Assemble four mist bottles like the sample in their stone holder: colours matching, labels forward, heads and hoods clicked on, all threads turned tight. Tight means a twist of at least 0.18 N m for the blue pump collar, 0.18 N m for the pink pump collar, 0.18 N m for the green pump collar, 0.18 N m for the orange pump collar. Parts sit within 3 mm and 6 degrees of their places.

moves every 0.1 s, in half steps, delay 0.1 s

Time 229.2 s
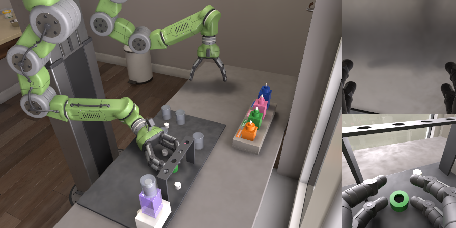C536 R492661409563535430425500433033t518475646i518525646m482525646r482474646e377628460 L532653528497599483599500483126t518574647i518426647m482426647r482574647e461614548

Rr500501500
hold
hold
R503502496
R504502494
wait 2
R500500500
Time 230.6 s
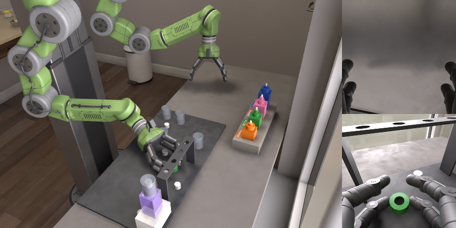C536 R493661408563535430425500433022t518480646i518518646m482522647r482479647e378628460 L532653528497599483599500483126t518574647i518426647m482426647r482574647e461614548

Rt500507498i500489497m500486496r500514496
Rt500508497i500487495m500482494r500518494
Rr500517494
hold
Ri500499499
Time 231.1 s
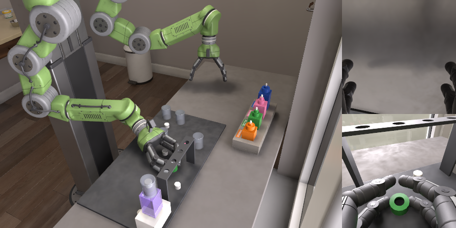C536 R493661408563535430425500433000t518490643i518506642m482520647r482480646e378628460 L532653528497599483599500483126t518574647i518426647m482426647r482574647e461614548

hold
hold
hold
Ri500499500
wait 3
R496492505
R489484510
R484474517
R481470521
R486478516
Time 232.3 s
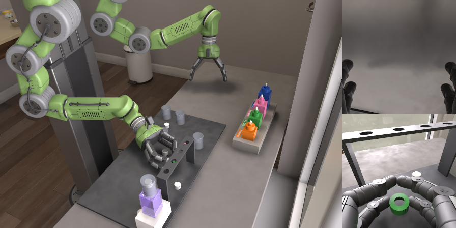C536 R491658410563535430425500433000t518490643i518505642m482520647r482480646e375627459 L532653528497599483599500483126t518574647i518426647m482426647r482574647e461614548

hold
hold
hold
hold
R499470512500498500500
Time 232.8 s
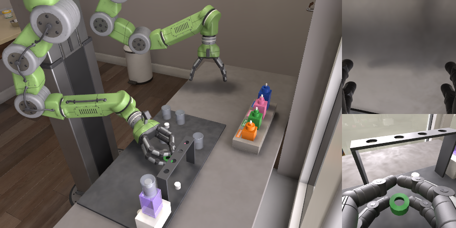C536 R489656412563535430425500433000t518490643i518505642m482520647r482480646e373626457 L532653528497599483599500483126t518574647i518426647m482426647r482574647e461614548

R503440523500496500500
R520420530500492500500
R541414533500488500500
R560416534500486500500
R570422536500486500500
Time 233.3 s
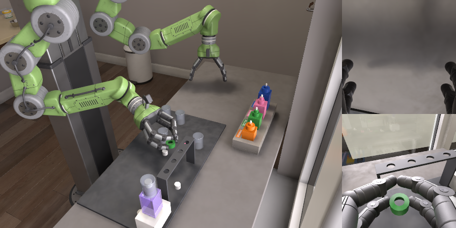C536 R493641418566535434429500429000t518490643i518505642m482520647r482480646e375625453 L532653528497599483599500483126t518574647i518426647m482426647r482574647e461614548

R580432538500484500500
R587442539500482500500
R591450539500482500500
R594458540500480500500
R597468540500480500500
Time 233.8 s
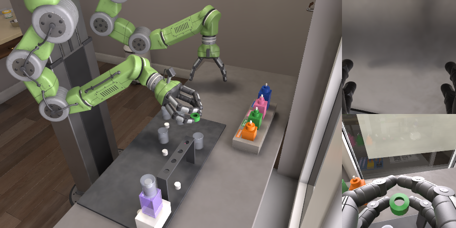C536 R515625428575535443440500420000t518490643i518505642m482520647r482480646e396629454 L532653528497599483599500483126t518574647i518426647m482426647r482574647e461614548

R600476541500480500500
R600484541500480500500
R601492540502480499500
R601504540502482499500
R599516540501484502500
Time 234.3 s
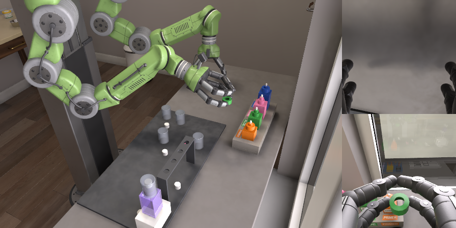C536 R541619439583535456454499411000t518490643i518505642m482520647r482480646e420629457 L533653528497599483599500483126t518574647i518426647m482426647r482574647e461614548

R595530537500484500500
R586544533502486499500
R562556525502488499500
R537556515
R513538504500496500500
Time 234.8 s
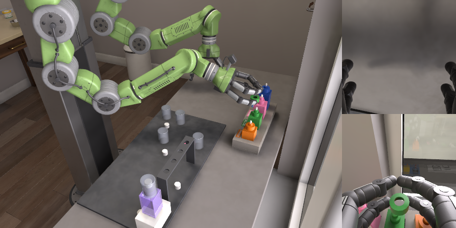C536 R565627448587536467464499407000t518490643i518505642m482520647r482480646e437628459 L533653528497599483599500483126t518574647i518426647m482426647r482574647e461614548

hold
hold
R497502499
hold
hold
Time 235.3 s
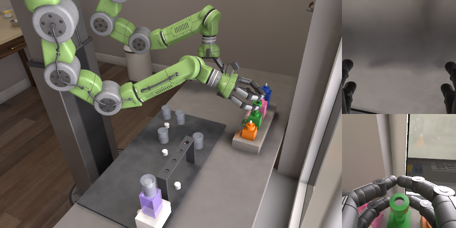C536 R567632449588536468466499406000t518490643i518505642m482520647r482480646e437629459 L532653528497599483599500483126t518574647i518426647m482426647r482574647e461614548

hold
R496508500
R496518500
R498522501
R498518501
